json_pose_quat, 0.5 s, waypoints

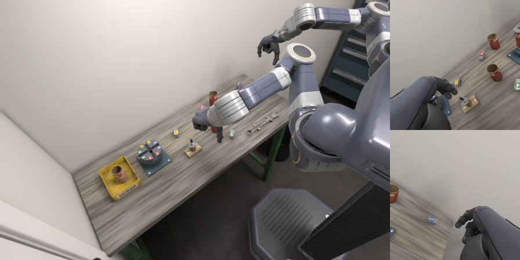R 508 -187 236, 0 0 -100, 99 -10 0, 47, tips 15 4 123, 15 90 124, 7 43 74, -10 41 65, -21 39 60. L 389 271 217, 0 0 -100, -100 9 0, 79, tips 14 1 124, 23 -94 126, 6 -94 126, -10 -40 66, -22 -39 59. Base. Camera 21 582 800, 54 -36 -76, -64 -76 -9
{"right": {"position": [0.508, -0.187, 0.236], "rotation": [0.000, -0.742, -0.670, -0.003], "gripper": 0.047, "thumb": [0.015, 0.004, 0.123], "index": [0.015, 0.090, 0.124], "middle": [0.007, 0.043, 0.074], "ring": [-0.010, 0.041, 0.065], "little": [-0.021, 0.039, 0.060]}, "left": {"position": [0.389, 0.271, 0.217], "rotation": [0.000, 0.676, -0.737, 0.001], "gripper": 0.079, "thumb": [0.014, 0.001, 0.124], "index": [0.023, -0.094, 0.126], "middle": [0.006, -0.094, 0.126], "ring": [-0.010, -0.040, 0.066], "little": [-0.022, -0.039, 0.059]}, "base": [0.000, 0.000, 0.000]}

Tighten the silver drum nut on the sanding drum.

{"right": {"position": [0.509, -0.196, 0.238], "rotation": [0.000, -0.735, -0.678, -0.002], "little": [-0.021, 0.039, 0.059]}, "left": {"position": [0.390, 0.272, 0.216], "index": [0.024, -0.094, 0.126], "middle": [0.006, -0.094, 0.125], "little": [-0.021, -0.039, 0.059]}}
